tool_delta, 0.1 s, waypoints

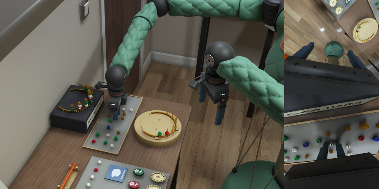R -81 1127 1292, 0 100 0, 18 0 98, 25. L 246 827 984, 0 100 0, -31 0 95, 110. Base. Camera 1948, 2 62 79, 100 -3 0

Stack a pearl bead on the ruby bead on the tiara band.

R500500500 L500500500500500500500 B500500500
